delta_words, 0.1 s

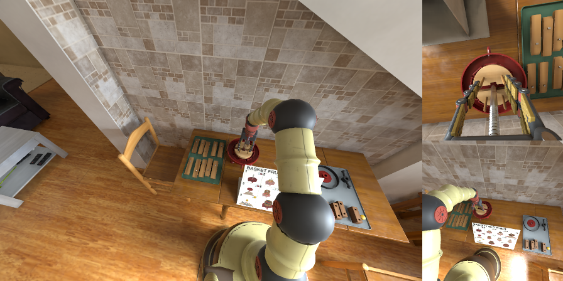R 236 841 583, 1 100 0, -96 1 27, 62. Base. Camera 1749, 0 79 61, 100 0 0

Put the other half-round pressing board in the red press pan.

R right 2 down 1 close 9
